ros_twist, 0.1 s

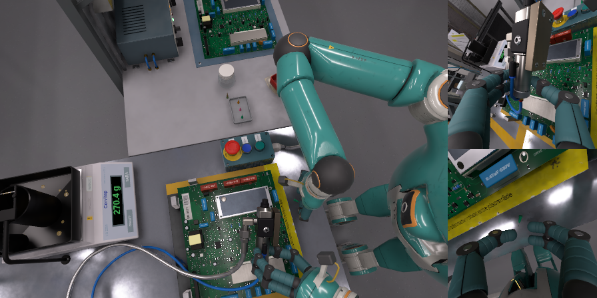R 359 -123 12, -1 0 -100, -40 -92 0, 15, tips 0 -17 130, 12 15 131, -12 16 130. L 506 -11 140, 63 -64 -45, -72 -24 -65, 22, tips 0 20 145, 12 -19 146, -12 -19 146. Camera 571 -29 737, -4 -35 -93, -98 19 -3

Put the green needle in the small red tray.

right_twist: {linear: {x: 0.006, y: 0.006, z: -0.020}, angular: {x: 0.00, y: 0.00, z: 0.00}}
right_gripper: {position: 0.015}
right_thumb: {thumb_x: 0.000, thumb_y: 0.000, thumb_z: 0.000}
right_index: {index_x: 0.000, index_y: 0.000, index_z: 0.000}
right_middle: {middle_x: 0.000, middle_y: 0.000, middle_z: 0.000}
left_twist: {linear: {x: 0.000, y: 0.000, z: 0.000}, angular: {x: 0.00, y: 0.00, z: 0.00}}
left_gripper: {position: 0.008}
left_thumb: {thumb_x: 0.000, thumb_y: 0.000, thumb_z: 0.000}
left_index: {index_x: 0.000, index_y: 0.000, index_z: 0.000}
left_middle: {middle_x: 0.000, middle_y: 0.000, middle_z: 0.000}
